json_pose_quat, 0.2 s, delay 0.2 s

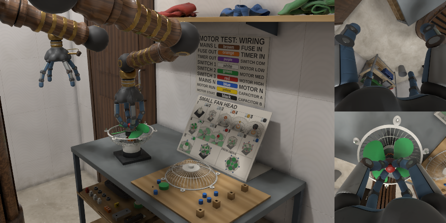R 611 87 170, 0 0 -100, -49 -87 0, 24, tips 0 -21 178, 21 -1 179, 0 22 179, -22 1 179. L 561 562 324, 0 0 -100, 0 -100 0, 195, tips 0 110 179, 110 0 179, 0 -110 179, -110 0 179. Base. Camera -330 -930 634, 73 62 -28, 64 -77 -1
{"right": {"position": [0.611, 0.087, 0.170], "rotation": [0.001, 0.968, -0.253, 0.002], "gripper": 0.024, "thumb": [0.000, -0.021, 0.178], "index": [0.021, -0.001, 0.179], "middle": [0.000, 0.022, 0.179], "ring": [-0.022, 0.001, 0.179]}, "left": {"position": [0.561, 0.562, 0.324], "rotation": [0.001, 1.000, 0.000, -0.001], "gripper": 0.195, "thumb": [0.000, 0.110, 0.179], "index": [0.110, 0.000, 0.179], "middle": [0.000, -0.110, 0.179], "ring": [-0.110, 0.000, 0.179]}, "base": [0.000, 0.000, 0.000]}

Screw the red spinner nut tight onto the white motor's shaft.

{"right": {"position": [0.611, 0.087, 0.169], "rotation": [-0.002, 0.846, -0.533, 0.000], "gripper": 0.009, "thumb": [0.000, -0.011, 0.173], "index": [0.007, 0.000, 0.171], "middle": [0.001, 0.007, 0.171], "ring": [-0.007, -0.001, 0.171]}, "left": {"rotation": [0.000, 1.000, 0.000, -0.001]}}
